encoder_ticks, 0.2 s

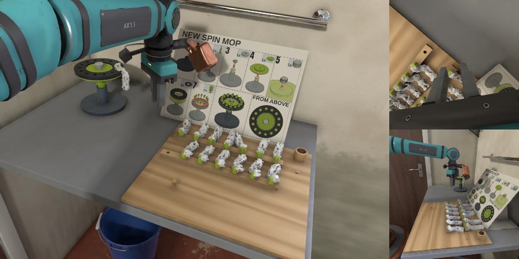R joints 3 7 91 0 82 36, 726 -28 148, 0 1 -100, 62 78 0, 22. Camera 53 -305 545, 80 20 -56, 28 -96 7
2077,2124,3086,2052,2983,2457,22

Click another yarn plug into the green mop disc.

2136,2075,3166,2046,2951,2245,25
